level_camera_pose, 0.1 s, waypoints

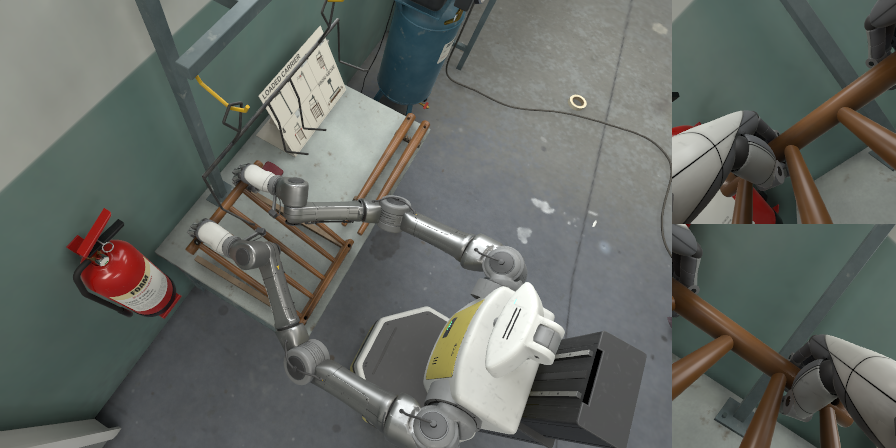R -210 1183 639, -46 85 25, -75 -52 41, 15, tips 16 33 135, 25 64 136, 6 64 135, -11 64 131. L -308 1184 461, -46 85 25, 74 52 -42, 0, tips 18 -48 132, 24 -60 135, 6 -58 134, -11 -63 130. Base. Camera 1373, 8 92 39, 100 -9 0
R448796410454585525425448541015t500500500i500500500m500500500r500500500 L423796365454585525574552458000t500500500i500500500m500500500r500500500 B500500500

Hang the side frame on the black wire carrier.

R448796410454586524425448541011t501504499i501499500 L423796365455586524575551458000t499502501i500502500m500498501r500499501 B499501500
